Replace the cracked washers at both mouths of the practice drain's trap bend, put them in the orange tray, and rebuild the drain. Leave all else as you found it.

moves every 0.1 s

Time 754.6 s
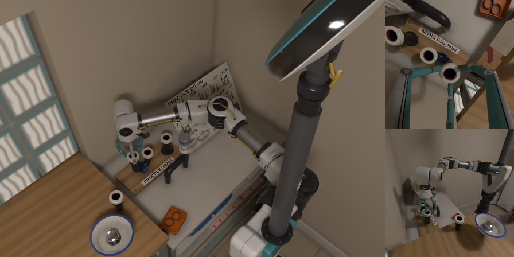C551 R428837488500600500424500435046t500471698i526514699m475516699e520756480

R500498498500567501500i458477481e498496499
R500498498500568500500m540474481
R500498498500568500500
R500498498500568500500e496495497
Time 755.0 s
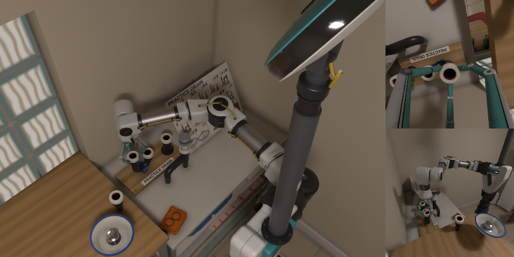C551 R428837488500600500401500511046t500471698i525515699m475516699e520755480

R500498498500567500500m541473481
R500498498500567500500
R500498498500568500500e496496497
R500498498500568500500
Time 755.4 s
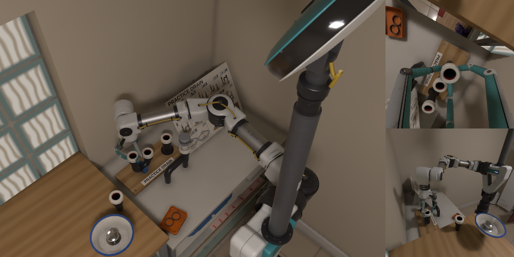C551 R428837488500600500440500580046t500471698i525515699m475516699e520753480

R500498498500568500500
R500498498500567500500i458476481m542473480e497496497
R500498498500567500500
R500498498500568500500
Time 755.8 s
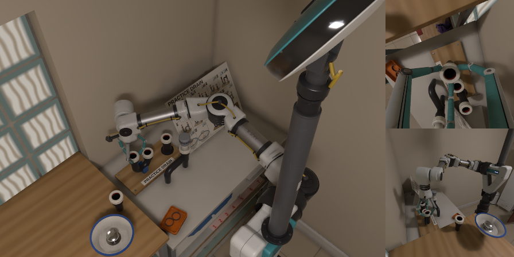C551 R428837488500600500516500599046t500471698i528513699m477519698e519751479

R499498498500565500500i455479481m539469481e498495496
R499498499500546500500i453482480m536467481
Ri449490481m529460482
R500497499501509500500t500530491i452498484m525457484
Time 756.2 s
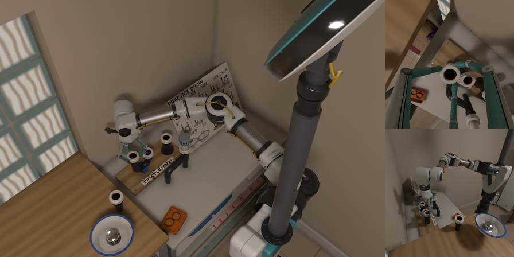C551 R428837488500600500560500580046t500472698i530503698m484526698e519749478

R501497499t500527492i454503486m521455485
Rt500526493i455506487m518454486
Rt501525493i456508488m516453486
Rt501524493i457510488m515453486
Rt501523494i458510489m514454487
Rt501523494
R502496499
hold
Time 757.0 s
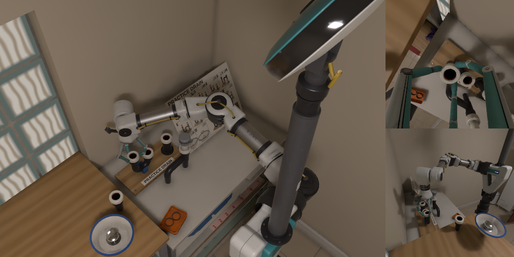C551 R428837488500600500560500580046t500472698i530504698m483526698e519749478

R502496499500503500500
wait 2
Rt501512497i478504496m512482495
R502495499t500501500i500500501m500500501
Rt500499500i501500500m499501500
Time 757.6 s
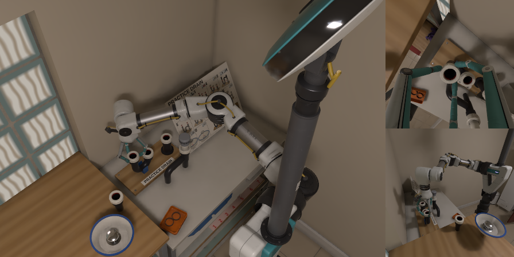C551 R428837488500600500561500579048t500471698i531503699m483527698e519749479

R501493499500501500500t500499500i501501500m498500500
R501485499500496500500t500499499i500502499m498500499
R503476499501490500500t500499500i501502500m497501500
R509471501501484500500t500491500i505510500m488500501
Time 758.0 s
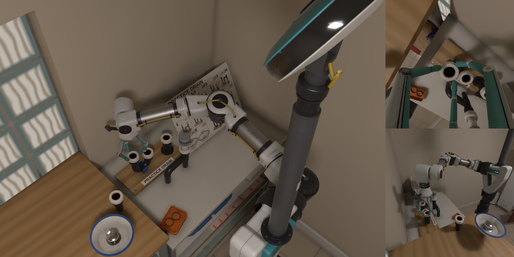C551 R428833488500600500558500582052t500468698i533505698m481527698e520747479

R515472502501480500500t500491501i505512501m486497501
R521478504500478500500i503512501m488495501e520488512
R525484505500477500500t500498501i500507501
R527486506500477499500m497497500
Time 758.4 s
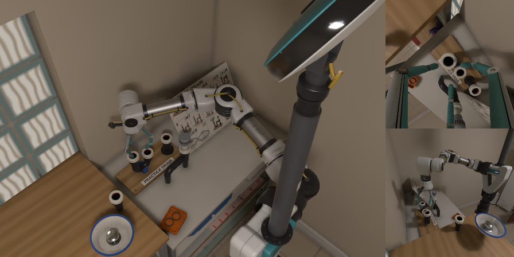C551 R435824490499600501535500594069t500459699i537519700m466523699e527742483

R528488506500476499500
R528488507500476499500
R528489507500476500500
R528489506500477500500
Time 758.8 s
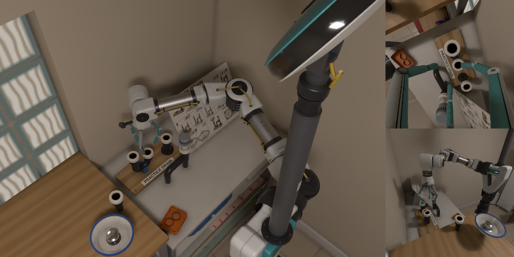C551 R444821493500600501507499600069t500459699i536520700m465521699e537740488

R528489506500477499500e526497511
R528488506500477499500e527496510
R528488506500477499500e525496509
R528488507500477500500e527499510
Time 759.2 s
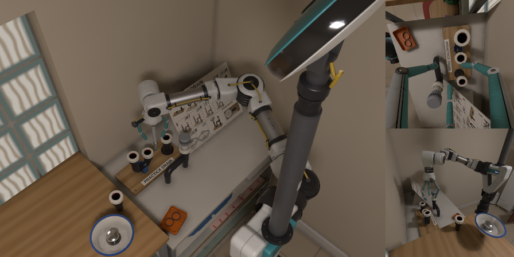C551 R454817496500600501479499598069t500459699i536520700m465521699e547738492

R528489507500476499500e527501509
R528488507500476499500e526500508
R528488506500476499500e526499507
R528488506500477500500
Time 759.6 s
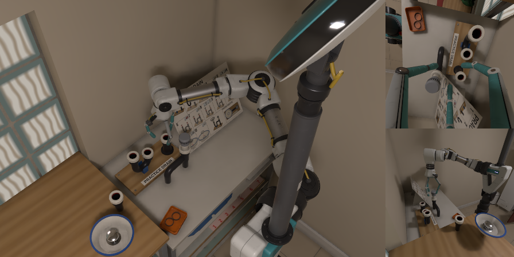C551 R464814499500600501451499587069t500459699i536520700m465521699e557738496

R528488506500477500500
R529489506500477499500
R528489506500477499500
R527490506500477499500
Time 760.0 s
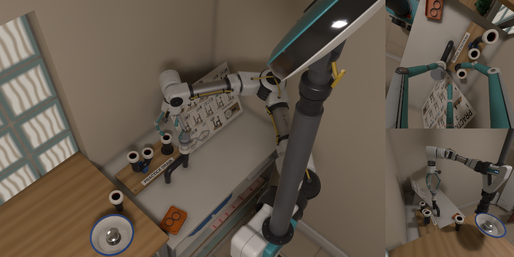C551 R474810501500600501429499570069t500459699i536520700m465521699e567738498

R526491506500477499500
R523496505500476500500
R519501504500476500500e519506503
R515509503500477499500e515506502
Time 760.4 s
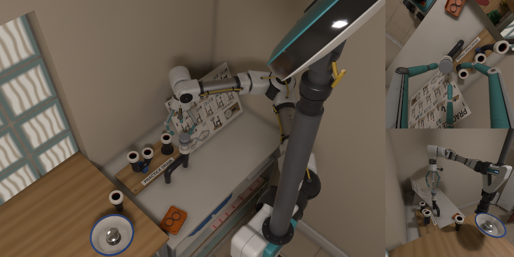C551 R482809504499600501412499547069t500459699i536520700m465521699e575740499

R510514502500479499500
R505515500500483499500
R502512499500487500500
hold
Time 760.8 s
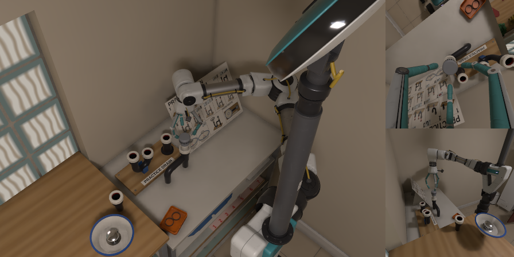C551 R485814505500600500404500526069t500459699i536520700m465521699e577742500

R500503498500497500500
hold
hold
hold
hold
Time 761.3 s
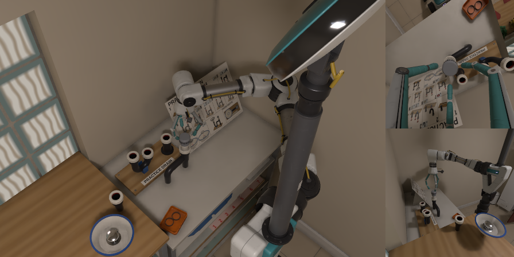C551 R485815505500600500403500524069t500459699i536520700m465521699e577743500

hold
hold
hold
R499499498
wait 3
R499510498
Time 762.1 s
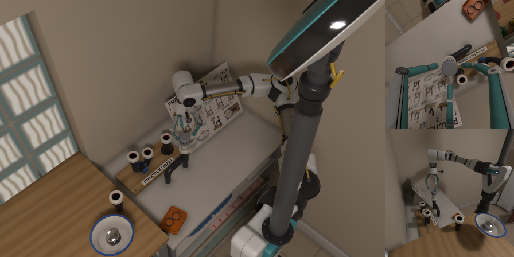C551 R485815505500600500403500524069t500459699i536520700m465521699e577743500

R499522497
R499536497
R499542498
R500546498e499518503
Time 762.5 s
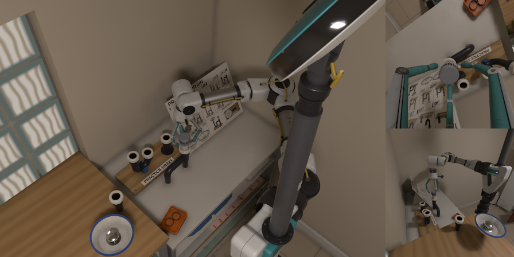C551 R484827504500600500403500524069t500459699i536520700m465521699e576748501

R500547499
R500546499
R500543499
R500535499
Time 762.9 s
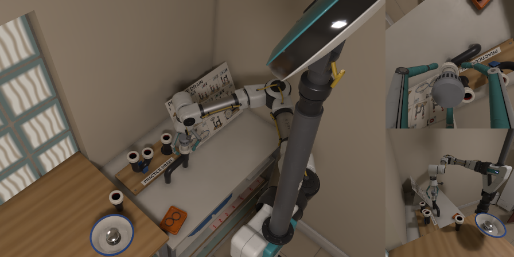C551 R484844504500600500403500524069t500459699i536520700m465521699e575754502

R500525499
R500513498
R500505498
hold
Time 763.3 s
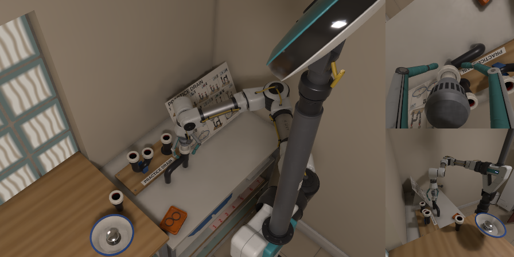C551 R484849504500600500403500524069t500459699i536520700m465521699e575757502

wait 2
Rt500505500i494498499m504497500
Rt500511500i490495499m509494500
Rt500512500i489494500m510494500
Rt500512500i490494500m510494500
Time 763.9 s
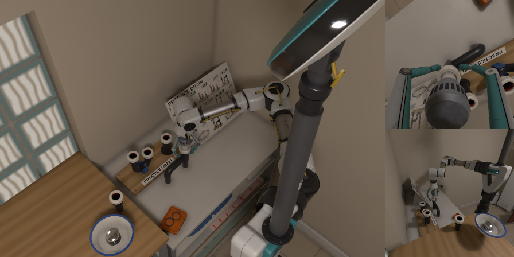C551 R484849504500600500403500524050t500469699i527516699m472516699e575757502

Rt500504499i496498499m505497499
Rt500513496i484491495m516491495
Rt500525491i469482487m531482487
Rt500533488i459477481m540476481
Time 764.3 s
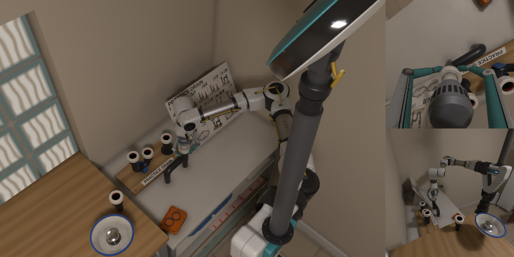C551 R484849504500600500403500524039t500475698i522513698m477514698e575758502

R500494498t500531488i460476481
R500486498t500530489
R500480499
R500477499i461474481e501489499
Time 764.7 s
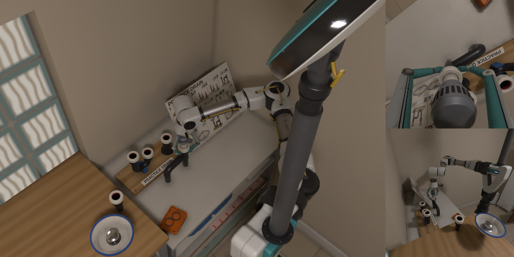C551 R484846504500600500403500524038t500476697i522514698m478514698e575756502

R500481499
hold
hold
hold
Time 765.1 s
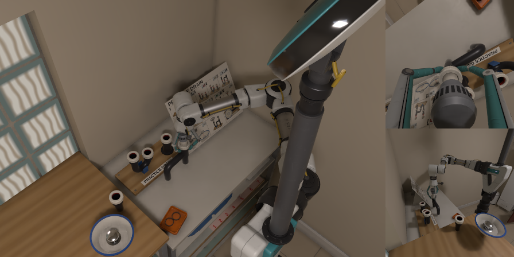C551 R484842504500600500403500524038t500476697i522514698m478514698e575754502

hold
R500497498
hold
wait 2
R500488498
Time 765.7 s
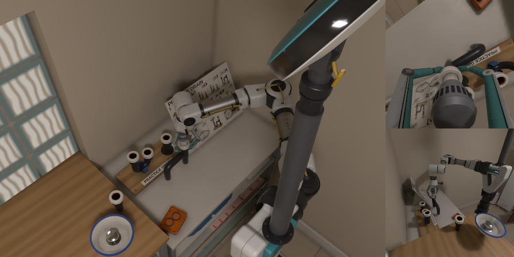C551 R484841504500600500403500524038t500476697i522514698m478514698e575754502

R500477499
R497461502t500529490i461473480m540477481
R493452505
R485447512
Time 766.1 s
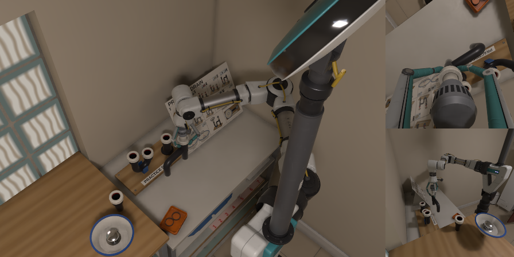C551 R483831505500600500403500524038t500476697i523513698m479514698e575750501

R478449518e478479494
R470455525500501500500i460475480m538476482
R466462529
R464469531500501500500
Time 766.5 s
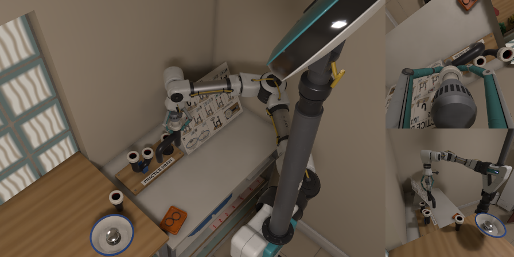C551 R474815514500600500403500525038t500476697i523513698m479514698e565743499

R466476529500501500500
R473491523
R480505517
R489513509e486507498
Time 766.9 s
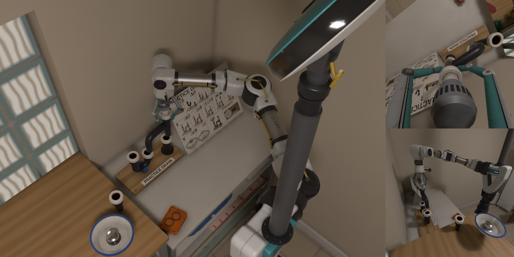C551 R464811523500600499403501525038t500476697i523513698m479514698e552743495

R495513504t500529490i459475480m537475481e493506499
R499509500
hold
hold
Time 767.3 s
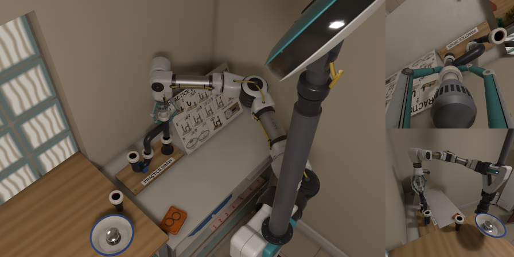C551 R462815524500600500403500525037t500475697i522513698m479513698e550744495

hold
hold
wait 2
R502503498500500502500
R503507498500500504500
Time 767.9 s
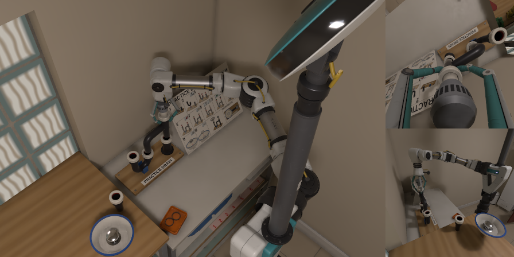C551 R462816524500600500403500525037t500475697i522513698m479513698e551745495

R503510498500500504500
R502509498
R500509498
R500509498
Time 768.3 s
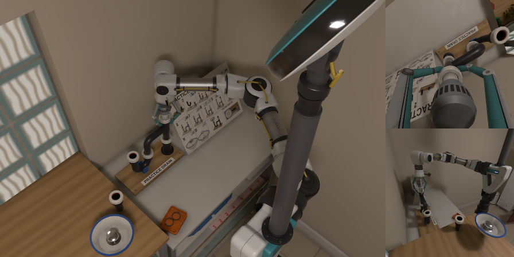C551 R463820524496600500403496525037t500475697i522513698m478513698e554747497

R500514498
R500518499
R500520499
R500516499t500528491i461473480m539477482
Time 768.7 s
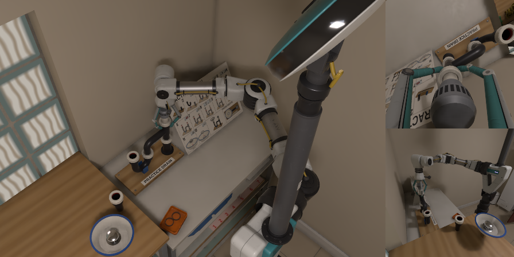C551 R463826524496600500403496525037t500475697i522514698m478513698e554750497

R501510498
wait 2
R500501498
hold
Rt500522493i470480486m530482487
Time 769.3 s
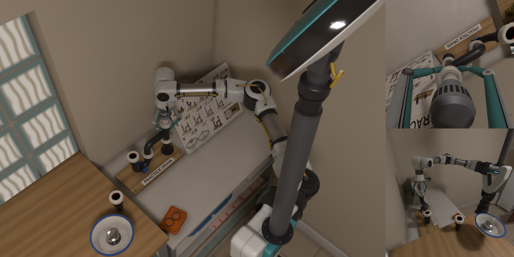C551 R463828524496600500403496526038t500474698i522513698m478513698e554751498

Rt500507498i489493497m511494497
R500500498t500499500i501500500m500500501
Rt500499500i501501500m499501500e499498499
R501499498t500499500i501501500m499501500
Rt500498500i501501500m499501499
R500498497t500494500i505502500m495502500
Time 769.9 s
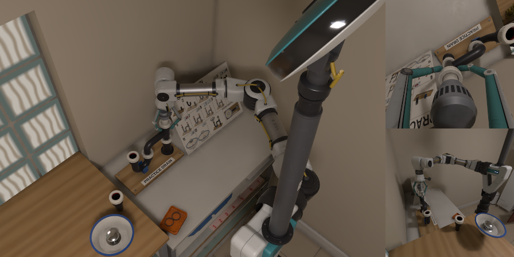C551 R463828524496600500403496525044t500472698i524515698m476515698e554750498

R495497494500499498500t500487502i512506501m488506501
R488496489500498497500t500488502
R481498482498498499500t500492501
R478500477497499502500
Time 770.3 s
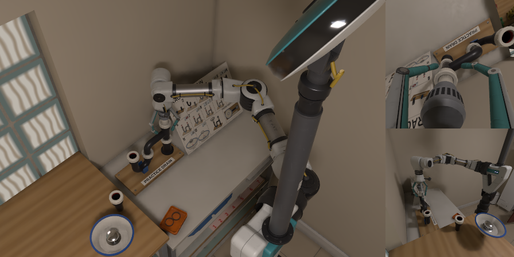C551 R460828521498600499403498524069t500459699i536521699m464521699e550750496

R478502475495500504500
R478501475495500505500
R480501478496500505500
R484501482497500504500e491503498
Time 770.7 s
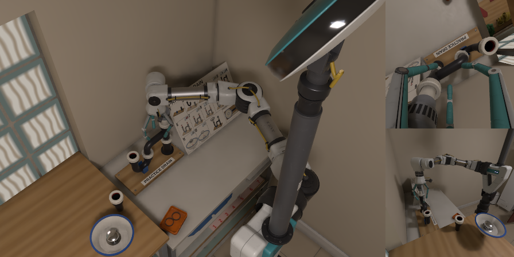C551 R452829513493600493403495524071t500458699i536521699m464521699e546752495

R491500489498500502500
hold
hold
hold
Rt500502500i498498500m502499500
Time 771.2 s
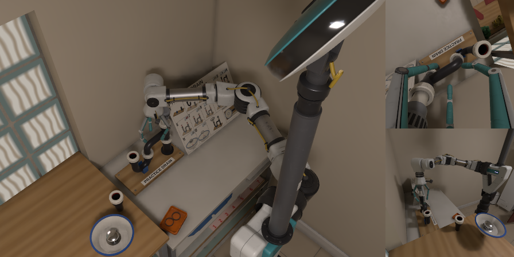C551 R449829510492599491403494524071t500458699i536521699m464521699e545752495

Rt500508500i493496500m507496500
Rt500512500i490494500m510494500
Rt500512500i490494500m510494500
Rt500512500i490494500m510494500
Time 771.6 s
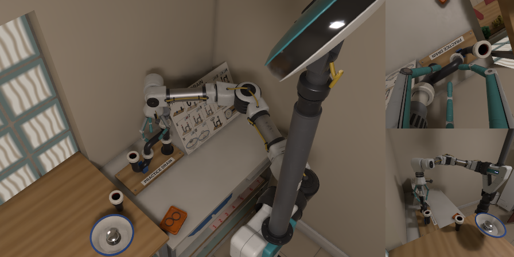C551 R449829510491599491403494524048t500470699i527515699m473516699e545752495

Rt500511500i490494500m510494500
Rt500511500i490494500m510494500
Rt500504499i494497499m505497499
Rt500517495i479488492m521488492
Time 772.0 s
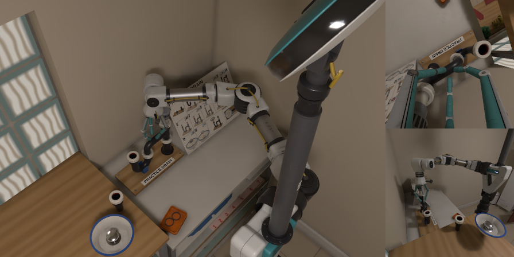C551 R449829510492599491403494524022t500483699i515509699m485509699e545752495

Rt500502500i498499500m502499500
Rt500510498i488493496m512493496
Rt500494503i507505504m493504504
R500500498
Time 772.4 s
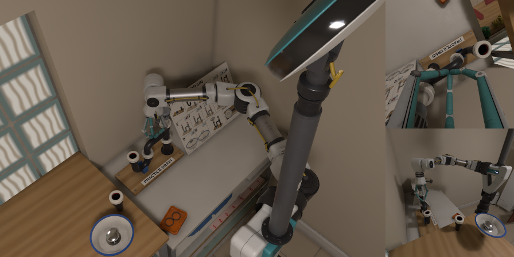C551 R449829510492599491403494524001t500491697i506503697m494503696e545752495

R500504498
R500508498m497502501
R500510498t500499500
R500510498
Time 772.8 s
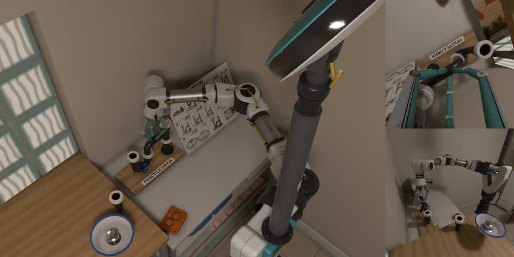C551 R449832510492599491403494524016t500486699i512507699m487507699e545753495

R500510499
R501513499
R501515500i502501502
R501517500
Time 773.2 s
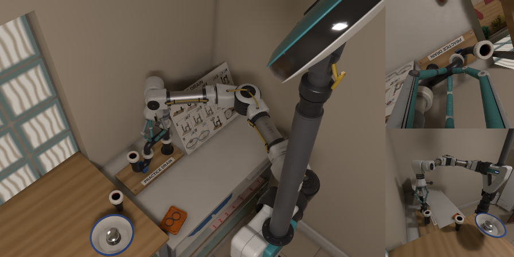C551 R449832510490599491403493524016t500485699i511507697m487508700e545754495

R502519500t500503499i500500501m505497498
R502520500t500508498i495497500m509494497
R502520500
R501520500
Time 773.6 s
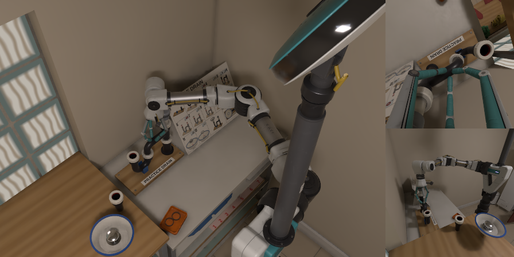C551 R449833510490599491403492524016t500484699i511507696m487509699e545755495

hold
hold
R501508500502500496500t500504499i498498502m506495498
R500496498505500494500t500492500i509505503m495502500e490489495
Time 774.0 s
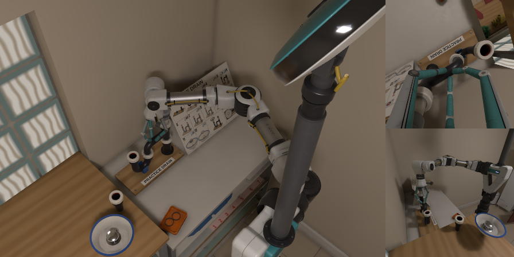C551 R449833510491599492403493524016t500485699i511507696m487509699e544755495

R497483490507500492500t500479501i520511504m482509501
R494470479507500492500t500475501i524514504m477513501
R488465462506499495500t500483500i518511501
R483471450i508505500
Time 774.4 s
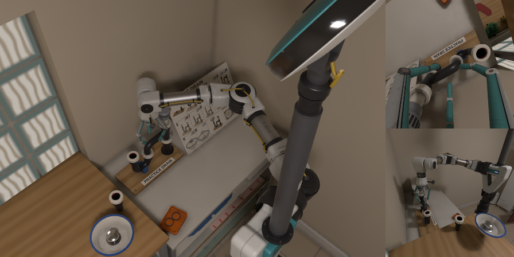C551 R447825505499600499403499523065t500460700i534519700m467519700e539748491

R480478442e483486488
R478480439e481485486
R479481438
R479480438
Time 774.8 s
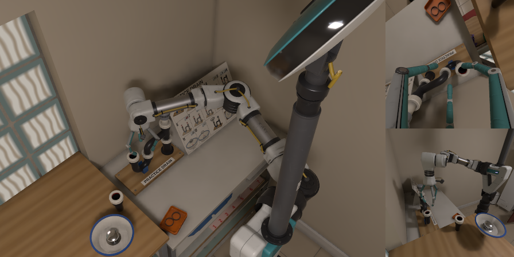C551 R440818485500600501403500523070t500459699i536521700m465521700e532743486

R479482438
R478482439e474489478
R478482439e474488476
R478481438e472488473
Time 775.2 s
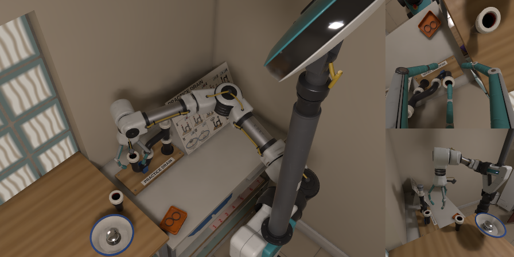C551 R432812463500600501403500523070t500459699i536521700m465521700e523738479

R478482438e472492472
R478482438e471492469
R479482440e472493468
R480485443500501500500e474493467
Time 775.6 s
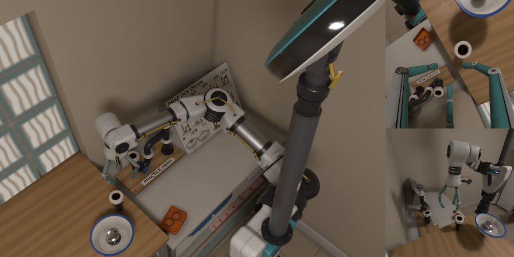C551 R425806442500600500403500523070t500459699i536521700m465521700e513735468

R484496452e478499473
R488508464e483505481
R493517479e490509491
R496518490
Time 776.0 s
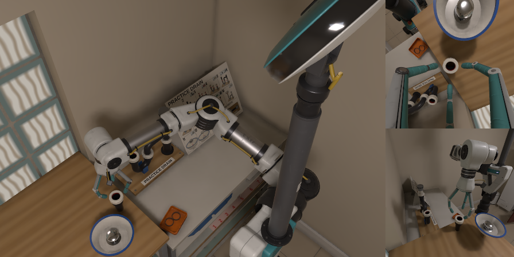C551 R420807428500600500403500524070t500459699i536521700m465521700e507735460

R499513496
hold
hold
R501499499
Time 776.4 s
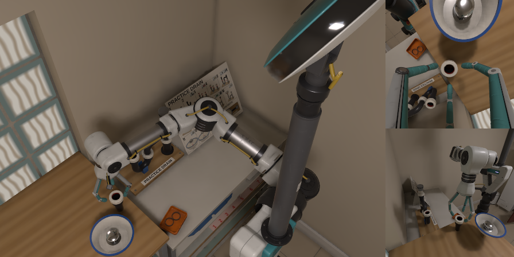C551 R420811428500600500403500524070t500459699i536521700m465521700e506736460

hold
hold
hold
R500509499
